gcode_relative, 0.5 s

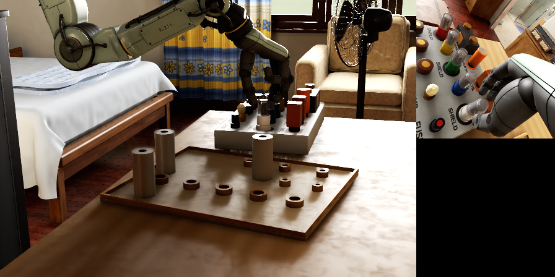R 613 101 128, 3 -2 -100, 73 68 1, 36, tips 19 28 149, 31 84 150, 8 84 150, -13 49 77. Camera 911 -1251 433, -29 91 -28, 95 30 -2

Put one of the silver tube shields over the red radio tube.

G91 G1 X11.1 Y-50.7 Z37.6 A0.4 B0.2 C-11.0 S48.4
M100 (thumb) 0.1 -6.1 -0.2
M100 (index) 0.0 6.6 0.0
M100 (middle) -0.1 6.6 0.1
M100 (ring) 0.0 -0.2 0.9
